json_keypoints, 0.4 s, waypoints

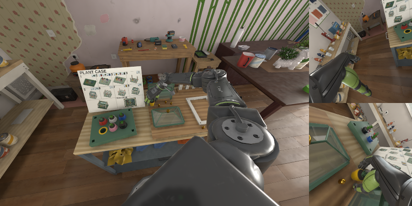R 518 -373 39, 20 -3 -98, 14 99 0, 52, tips 15 14 124, 24 80 125, 7 80 125, -10 40 66, -21 39 60. L 279 425 345, 0 0 -100, -100 0 0, 96, tips 15 12 123, 21 -106 124, 4 -106 125, -13 -107 122, -28 -104 102. Base. Head -39 48. Camera 83 -50 624, 53 -42 -74, -63 -78 0
{"right": {"points": [492.9, -369.4, 156.9, 512.7, -408.8, 39.6, 522.4, -337.8, 39.3], "thumb": [14.8, 13.7, 124.3], "index": [24.0, 80.2, 125.4], "middle": [6.7, 80.5, 125.1], "ring": [-9.5, 40.2, 66.3], "little": [-21.3, 38.9, 59.6]}, "left": {"points": [278.9, 424.9, 464.7, 220.9, 424.7, 344.7, 336.9, 424.8, 344.6], "thumb": [15.0, 12.0, 123.1], "index": [21.1, -105.6, 124.2], "middle": [4.0, -106.2, 125.3], "ring": [-12.6, -106.9, 121.5], "little": [-28.2, -104.4, 102.2]}, "base": [0.0, 0.0, 0.000], "head": [-0.676, 0.831]}

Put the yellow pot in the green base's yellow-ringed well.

{"right": {"points": [492.4, -369.6, 156.5, 513.6, -400.0, 39.3, 520.8, -347.2, 39.0], "thumb": [14.8, 25.7, 124.3], "index": [24.0, 68.2, 125.5], "middle": [6.6, 68.5, 125.1], "ring": [-9.5, 40.3, 66.4], "little": [-21.1, 38.9, 59.6]}, "left": {"points": [278.7, 424.7, 464.6, 220.7, 424.5, 344.6, 336.7, 424.6, 344.5]}}
